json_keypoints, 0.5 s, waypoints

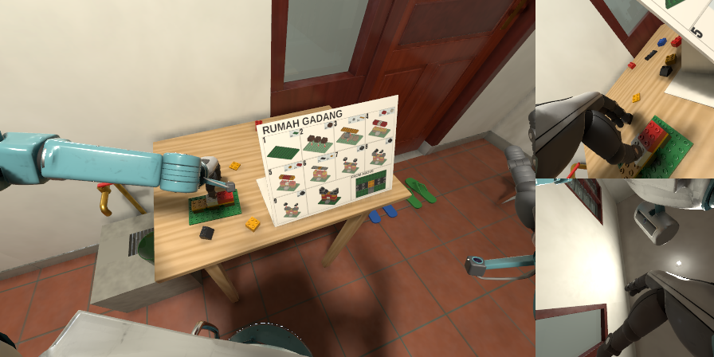R 377 -242 430, 90 22 38, -43 54 72, 96, tips 15 -12 123, 21 106 124, 4 106 125. L 486 223 95, 3 1 -100, -97 -22 -3, 46, tips 15 -16 124, 22 -78 126, 4 -77 125. Base. Head 10 52. Camera 154 13 585, 61 10 -78, 17 -99 0
{"right": {"points": [268.8, -268.1, 384.4, 401.9, -273.7, 388.3, 351.5, -210.9, 471.8], "thumb": [15.0, -11.9, 123.1], "index": [21.2, 105.7, 124.2], "middle": [4.1, 106.2, 125.3]}, "left": {"points": [482.2, 221.3, 214.8, 453.8, 215.7, 93.7, 518.2, 230.3, 95.9], "thumb": [15.0, -16.3, 124.3], "index": [21.6, -77.6, 125.5], "middle": [4.1, -77.2, 125.2]}, "base": [0.0, 0.0, 0.000], "head": [0.166, 0.899]}

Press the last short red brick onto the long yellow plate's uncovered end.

{"right": {"points": [268.9, -267.8, 384.3, 402.0, -273.4, 388.2, 351.7, -210.6, 471.7], "index": [21.2, 105.6, 124.3], "middle": [4.0, 106.1, 125.3]}, "left": {"points": [462.0, 316.5, 234.6, 444.8, 335.4, 112.8, 506.5, 312.9, 118.4], "thumb": [15.1, -16.6, 124.3], "index": [21.6, -77.7, 125.5], "middle": [4.2, -77.3, 125.1]}, "base": [0.3, -0.1, 0.000]}
